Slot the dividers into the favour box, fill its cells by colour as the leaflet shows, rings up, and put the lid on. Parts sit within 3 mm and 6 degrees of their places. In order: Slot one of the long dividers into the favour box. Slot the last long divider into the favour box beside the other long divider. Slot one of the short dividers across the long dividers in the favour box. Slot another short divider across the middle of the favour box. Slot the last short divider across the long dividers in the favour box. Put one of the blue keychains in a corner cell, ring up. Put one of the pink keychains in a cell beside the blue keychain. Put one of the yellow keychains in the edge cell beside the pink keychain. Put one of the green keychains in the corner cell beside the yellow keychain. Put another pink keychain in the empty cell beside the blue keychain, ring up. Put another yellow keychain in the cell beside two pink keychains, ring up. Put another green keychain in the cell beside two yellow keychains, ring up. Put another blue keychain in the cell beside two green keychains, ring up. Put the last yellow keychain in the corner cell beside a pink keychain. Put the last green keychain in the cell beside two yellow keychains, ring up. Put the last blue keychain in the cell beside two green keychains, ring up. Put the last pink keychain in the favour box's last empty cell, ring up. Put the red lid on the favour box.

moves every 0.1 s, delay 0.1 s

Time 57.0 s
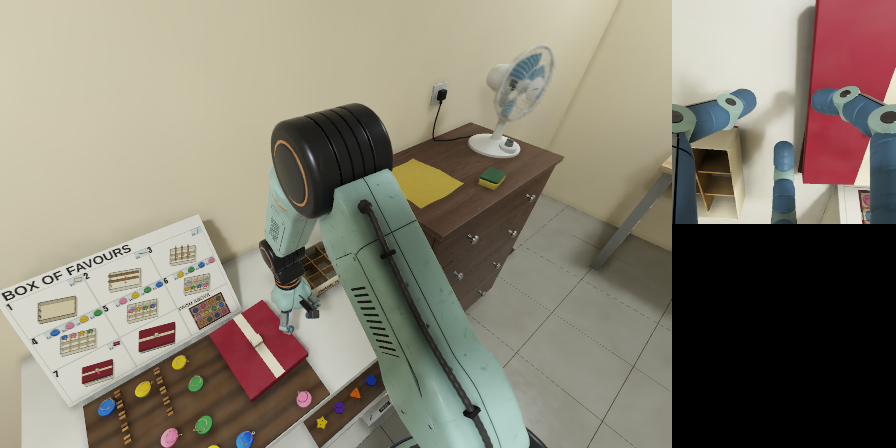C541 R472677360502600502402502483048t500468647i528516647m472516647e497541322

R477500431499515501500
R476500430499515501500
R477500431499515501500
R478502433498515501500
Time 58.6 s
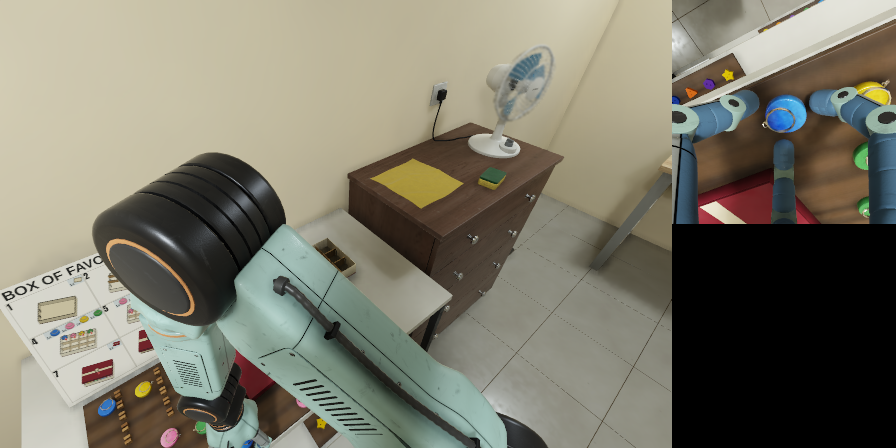C541 R452688299500600500404500529043t500471647i526515647m474515647e473542294

Rt500505500i496498500m504498500
Rt500505500i496498500m504498500
Rt500505500i496498500m504498500
Rt500505500i496498500m504498500
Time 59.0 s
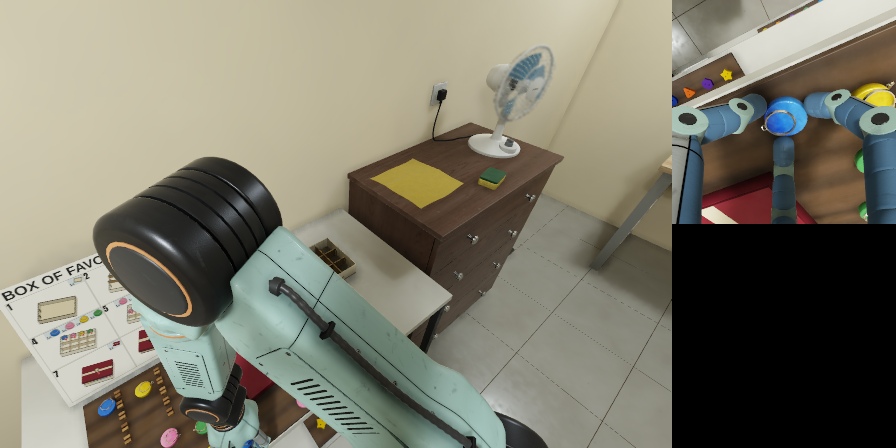C541 R452689299500600500404500529034t500477647i522513646m478513646e473542295

Rt500505500m504498500
Rt500503498i496498498m504498498
Rt500504497i494496497m506496497
hold
Ri495497498m505497498
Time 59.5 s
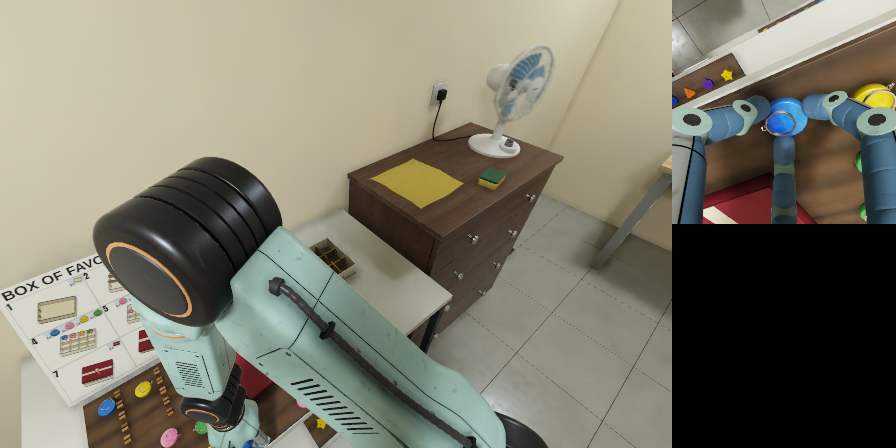C541 R452689299500600500404500529030t500479646i520512646m479512646e473542295

R500500500t500504499
R500498500
R500491501
R500483503500499500500
R501474512500495500500
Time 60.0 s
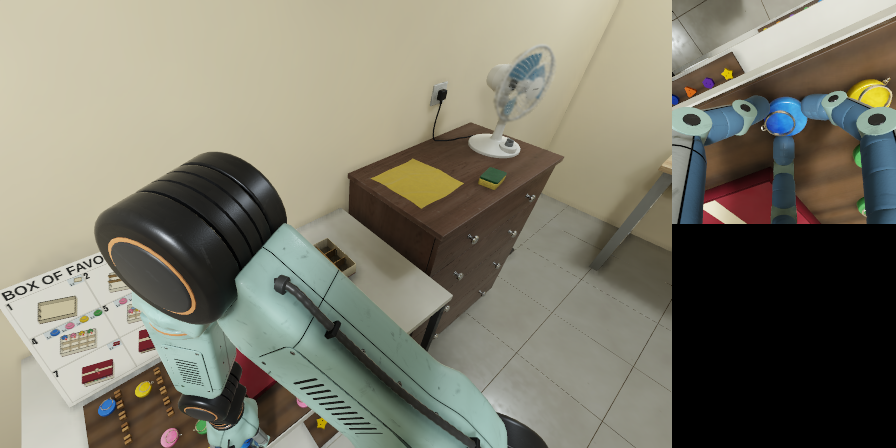C541 R452687300500600500404500529030t500479646i520512646m479512646e474541294

R501468523500491500500
R503475537500486500500
R504488550500482499500
R504496562500478499500
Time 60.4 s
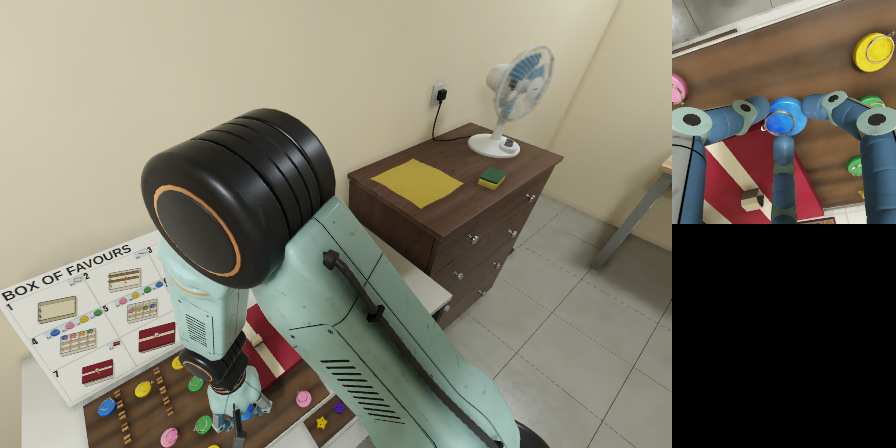C541 R453676312500600500401500513030t500479646i520512646m479512646e483534297

R505500569500475500500
R506501571500473500500
R506501571501473500500
R506500571501473500500
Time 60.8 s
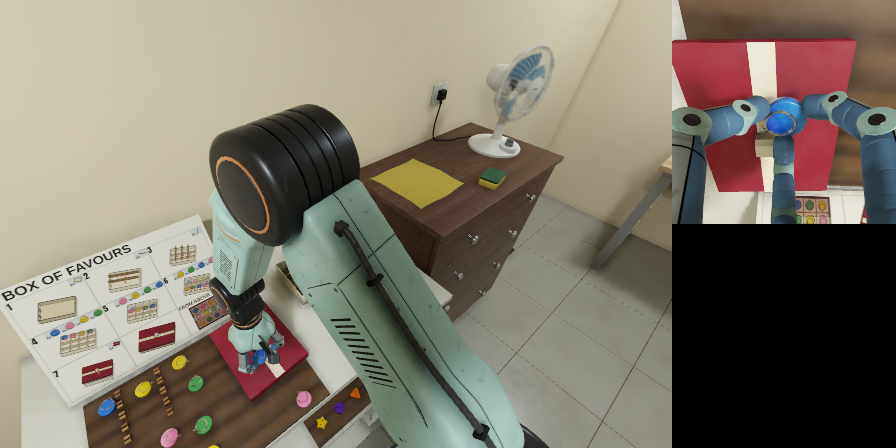C541 R455675341500600499403500475030t500479646i520512646m479512646e488538310

R506500572501473500500
R505501571501474500500
R505502571501474500500
R506501572501473500500
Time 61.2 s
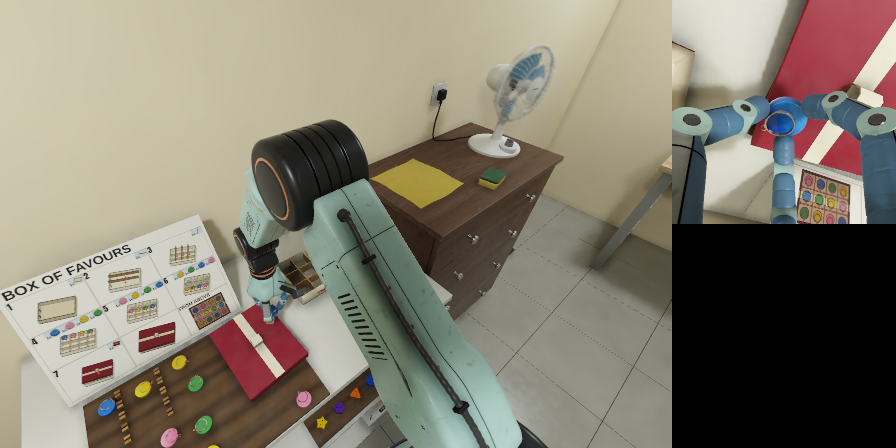C541 R457675372500600499420499440030t500479646i520512646m479512646e492547325

R506501570501473500500
R505501567501475500500
R505502561502477500500
R504505548502482500500
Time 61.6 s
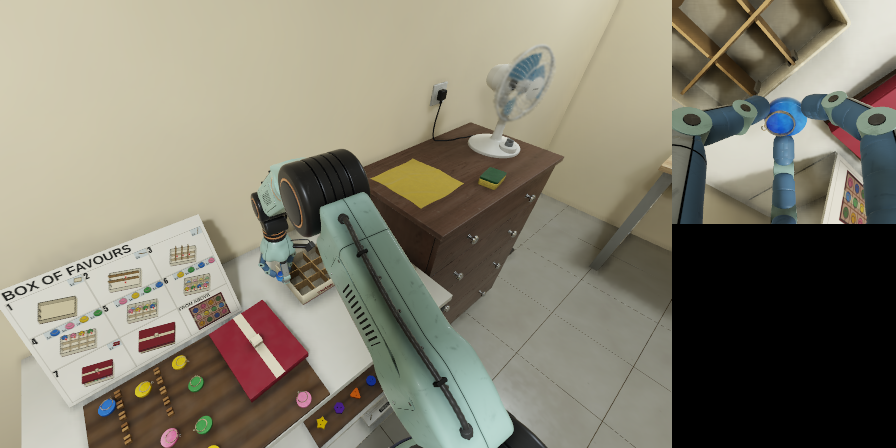C541 R460675402500600499448499414030t500479646i520512646m479512646e495562338

R502508535501487500500
R501511520501493500500
R500512509501497500500
R500508502
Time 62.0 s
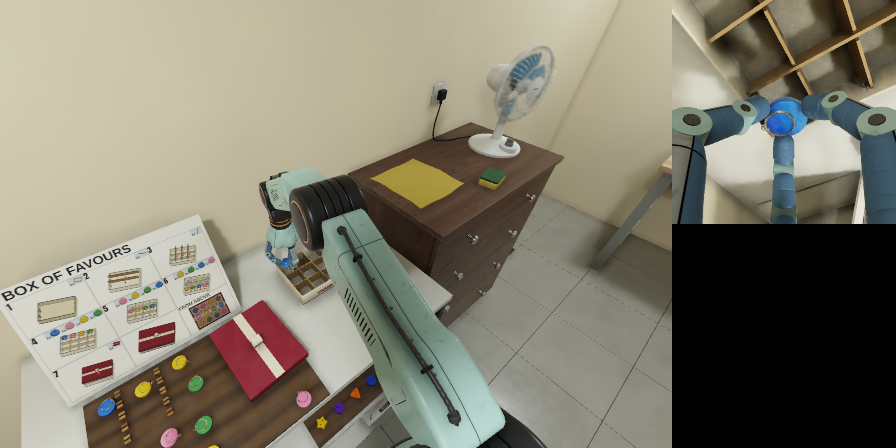C541 R461679415500600499463500407030t500479646i520512646m479512646e496577345

hold
hold
hold
Rt500503499i496498499m504499499
Rt500501500i499499500m501500500
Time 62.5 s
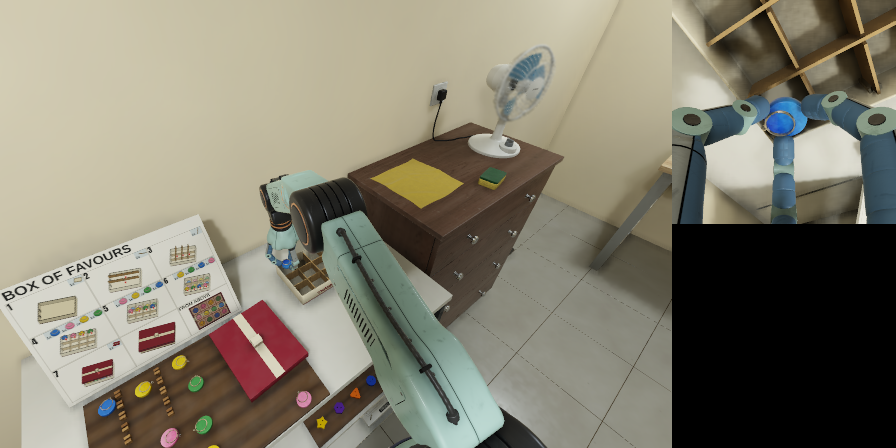C541 R461680415500600500464500407030t500479646i520512646m479512646e496578346

Rt500499500i501501500m499500500
Rt500497500i503502500m497501500
Rt500495500i504503500m495502500
Rt500492500i506503500m494504500
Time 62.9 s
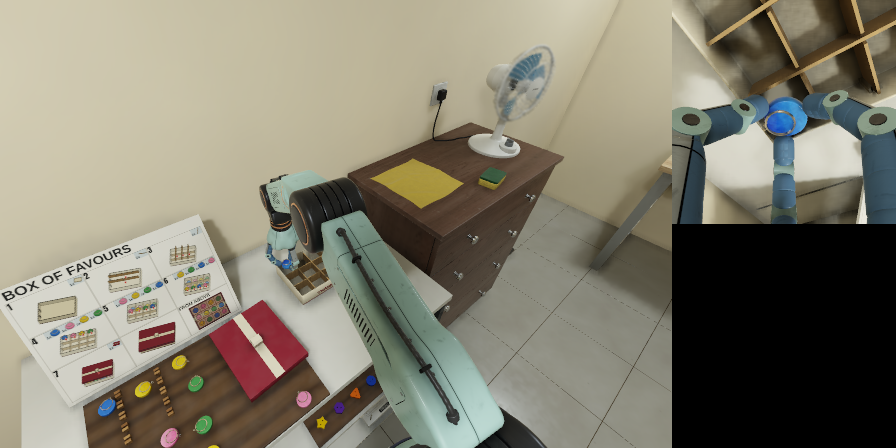C541 R461680415500600500464500407033t500477647i522513646m478512646e496578346

Ri503502500m497502500
hold
hold
hold
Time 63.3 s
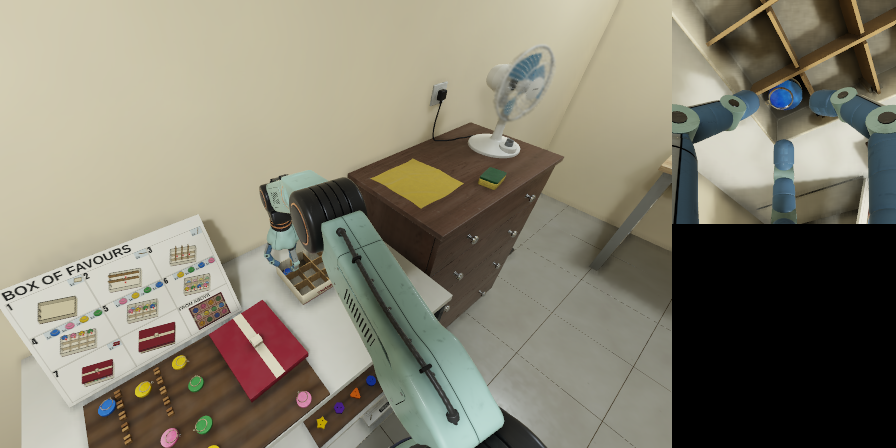C541 R461680415500600500464500407045t500470647i526515646m474515646e496578346

R499495499
R498490497500502500500
R495491488500506500500
R490496477500511500500
